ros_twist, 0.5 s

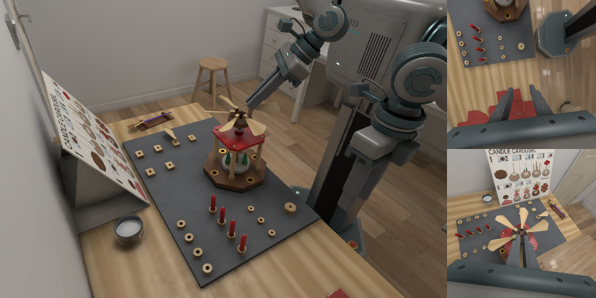R 524 -16 263, 47 -33 -82, -51 -86 5, 8. L 520 331 224, 1 0 -100, -100 -1 -1, 45. Base. Camera 952 495 622, -44 -65 -62, -85 52 6

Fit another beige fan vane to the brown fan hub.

right_twist: {linear: {x: 0.005, y: -0.001, z: -0.004}, angular: {x: 0.00, y: 0.00, z: 0.01}}
right_gripper: {position: 0.000}
left_twist: {linear: {x: 0.000, y: 0.000, z: 0.000}, angular: {x: 0.00, y: 0.00, z: 0.00}}
left_gripper: {position: 0.045}
cmd_vel: {linear: {x: 0.000, y: 0.000}, angular: {z: 0.000}}
